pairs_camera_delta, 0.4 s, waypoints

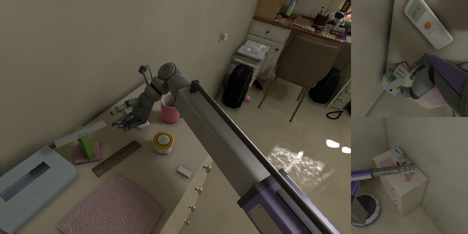R -197 4 673, -77 40 -50, -15 65 75, 35, tips 15 18 124, 20 79 124, 4 58 118, -12 62 118, -27 69 108. Camera 602, 9 -70 -70

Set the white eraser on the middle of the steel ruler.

position x=+0 y=+0 z=+0 grip=+30 thumb thumb_x=+0 thumb_y=-28 thumb_z=-3 index index_x=-4 index_y=+24 index_z=-5 middle middle_x=+2 middle_y=-21 middle_z=-29 ring ring_x=+3 ring_y=-30 ring_z=-36 little little_x=+9 little_y=-35 little_z=-33
